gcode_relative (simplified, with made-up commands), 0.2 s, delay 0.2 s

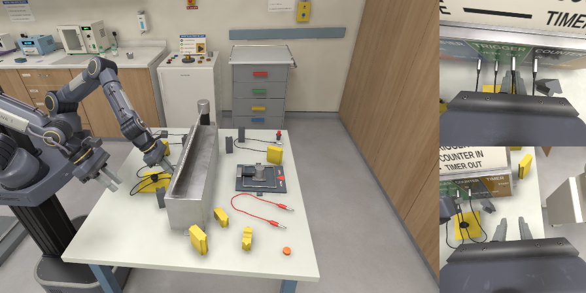R 521 -274 1027, 55 -1 -84, -1 -100 0, 25. L 632 -67 918, 51 0 -86, -1 -100 -1, 7. Base. Camera 930 -842 1574, -10 82 -57, 100 9 -4

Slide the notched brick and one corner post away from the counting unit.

T1 G91 G1 X1.4 Y-0.2 Z-0.8
T2 G91 G1 X-7.3 Y0.0 Z-1.7 A0.1 B0.1 C0.0 S0.0
M100 (base) 0.5 -0.1 0.0
